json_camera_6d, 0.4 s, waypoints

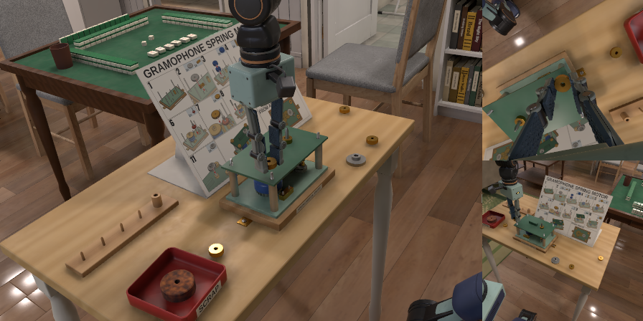R 49 -7 876, 10 84 54, -76 41 -50, 25. Camera 611, -10 -84 -53
{"arm": {"position": [0.049, -0.007, 0.876], "rotation": [0.637, 0.360, -0.681, -0.764, 0.409, -0.499], "gripper": 0.025}}

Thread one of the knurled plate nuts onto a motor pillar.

{"arm": {"position": [0.051, -0.003, 0.881], "rotation": [0.823, 0.233, -0.518, -0.559, 0.495, -0.665], "gripper": 0.016}}
